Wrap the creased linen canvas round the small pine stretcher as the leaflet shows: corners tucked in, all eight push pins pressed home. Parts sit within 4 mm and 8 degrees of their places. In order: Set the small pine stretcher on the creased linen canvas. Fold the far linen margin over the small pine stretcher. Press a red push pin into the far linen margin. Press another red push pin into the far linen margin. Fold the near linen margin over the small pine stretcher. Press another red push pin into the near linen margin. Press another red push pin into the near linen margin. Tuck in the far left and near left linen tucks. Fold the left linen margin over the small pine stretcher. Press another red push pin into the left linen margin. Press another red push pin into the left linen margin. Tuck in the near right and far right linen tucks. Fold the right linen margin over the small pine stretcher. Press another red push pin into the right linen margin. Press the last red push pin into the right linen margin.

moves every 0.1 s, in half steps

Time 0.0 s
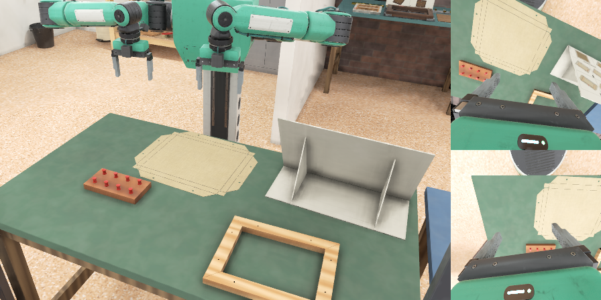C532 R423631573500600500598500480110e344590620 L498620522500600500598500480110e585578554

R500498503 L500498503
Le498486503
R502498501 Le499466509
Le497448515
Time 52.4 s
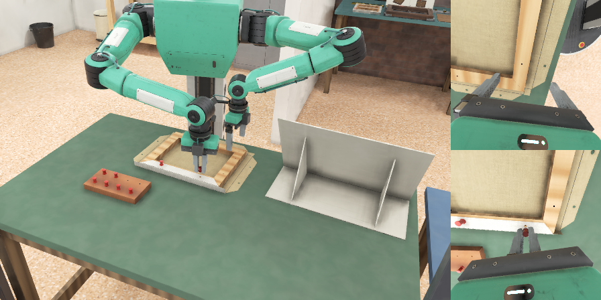C532 R486683508500600500599500484012e403616550 L514686557499600497542503591110e599591555

hold
R497498500
hold
R496498502
hold
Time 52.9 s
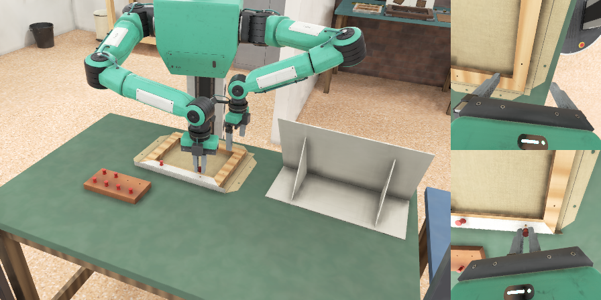C532 R486683508500600500599500484012e403616550 L514686557499600497542503591110e599591555

hold
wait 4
R499502504
R501508506
R501510506
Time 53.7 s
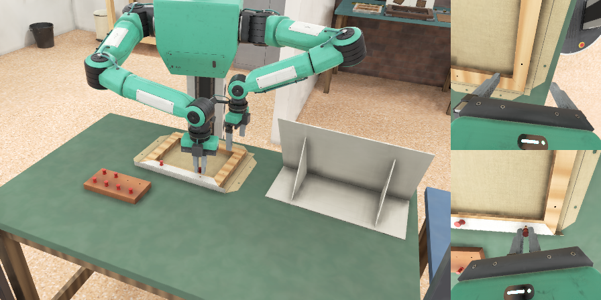C532 R486684508500600500599500484012e403617550 L514686557499600497542503591110e599591555

R499510504
R498510503
R499510502
R499510502
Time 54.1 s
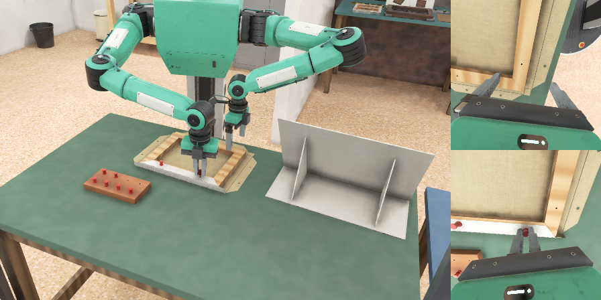C532 R486687509500600500599501484012e403618550 L514686557499600497542503591110e599591555

R499510502
hold
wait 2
R499508502
R499512502
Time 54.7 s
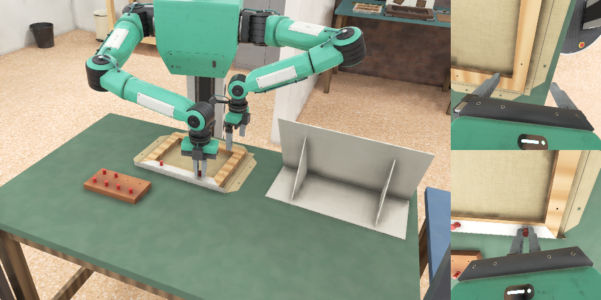C532 R486688509500600500599500484012e403619551 L514686557499600497542503591110e599591555

R499516502
R499518502
R499518502
hold
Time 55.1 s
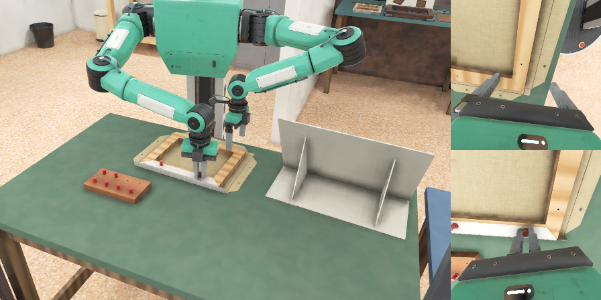C532 R486689509500600500599500484012e404619551 L514686558499600497542503591110e599591555

hold
R499504502
R499498502500500500520
R499496502
hold
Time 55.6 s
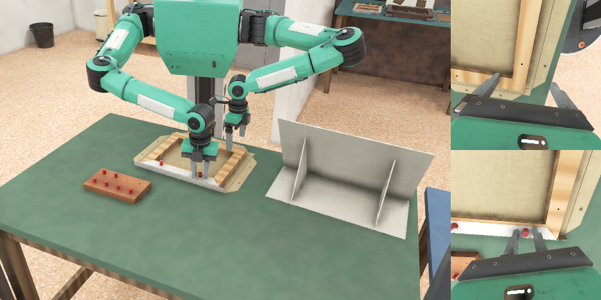C532 R486689508499600500599501484032e403619551 L514686557499600497542503591110e599592555

hold
R498494503
R499480502
R498464503498500499540
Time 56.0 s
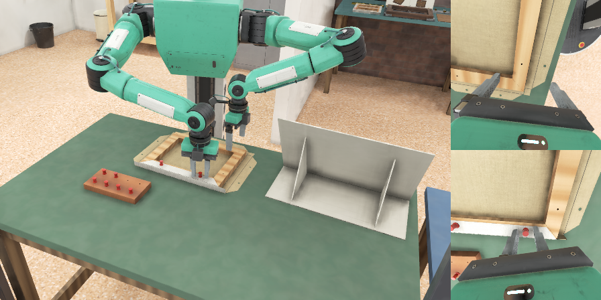C532 R486688509499600500599501484032e403618551 L514686557499600497542503591110e599591555

R487444511498504499540
R472436524500508500540
R450452545500516500540
R431478564500524500530
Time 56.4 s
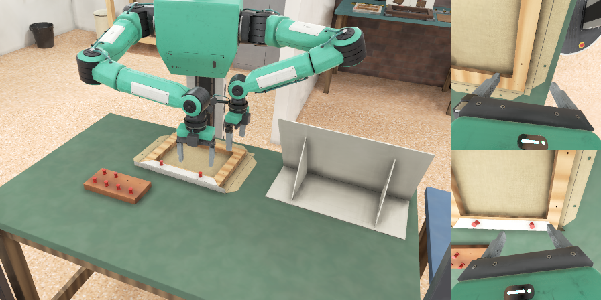C532 R481677513500600499598500478101e395612551 L514686557499600497542503591110e599591555

R419496574500528500500
R423504572500526500500
R443518555500518500500
R466532532502512501500
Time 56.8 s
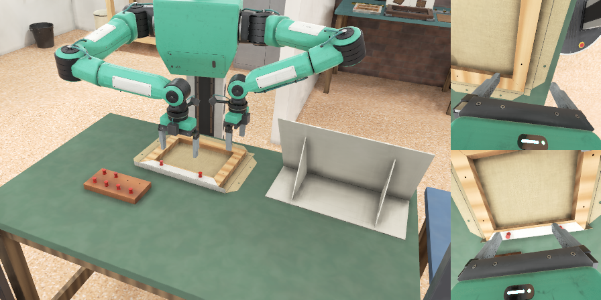C532 R466678526500600498592499462110e377613556 L514686557499600497542503591110e599591555

R487534515e491514506
R495528506e502512501
R499514502500500500500e503506500
hold
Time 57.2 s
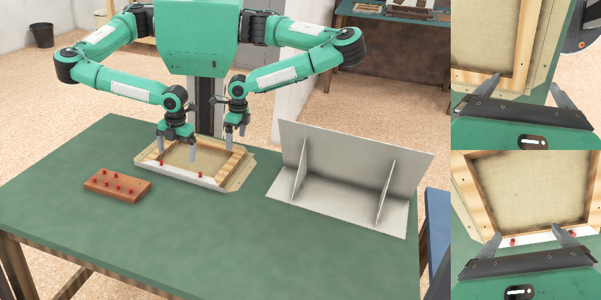C532 R464684528499600499591500459110e376615557 L514686557499600497542503591110e599592555

hold
hold
hold
hold
hold
R500500503
hold
hold
R499498502
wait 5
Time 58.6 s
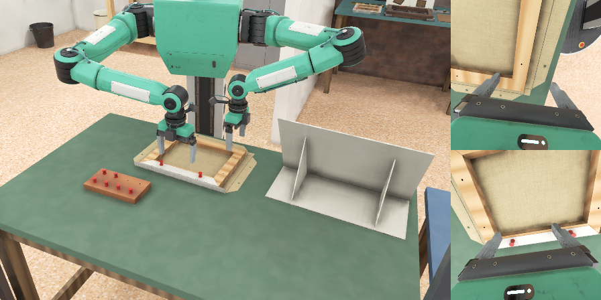C532 R464684528500600499591500459110e376615557 L514686557499600497542503591110e599591555

R499524502 L497520508500498500500
R496546502 L495540511503498500500
R496552502 L496546509e483526485
R497538500 L498536503500500500500e490518490
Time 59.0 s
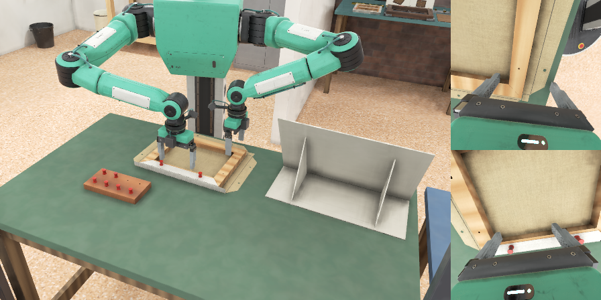C532 R464691528499600499591500459110e377619557 L514692559499600499541501591110e597595553

R499530502 L499526502e495514494
R499524504 L499516502
R498516503 L499508502
R498512503
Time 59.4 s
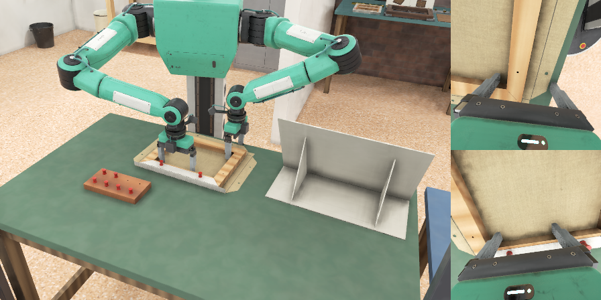C532 R464695528500600499591500459110e377621557 L514696559500600499541502591110e596597552

hold
hold
L496504495
L493502490
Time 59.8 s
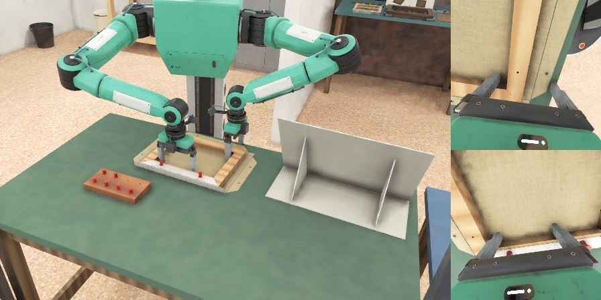C532 R464695528500600499591500459110e378621557 L513696559500600500541500591110e595597552

L494492488497500500500
L496486492
L500488503
L503496512
